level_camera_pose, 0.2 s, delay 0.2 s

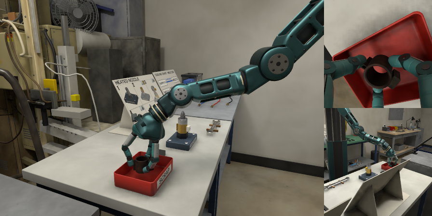R -64 319 584, -23 97 -5, 96 23 14, 40, tips 0 -30 152, 24 14 152, -23 14 152. Base. Camera 369, 0 24 97, 100 0 0
R484580396477597495596523514040t500500500i500500500m500500500 B500500500

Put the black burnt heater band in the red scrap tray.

R484585396477597495596523514026t500510497i481494492m520494492
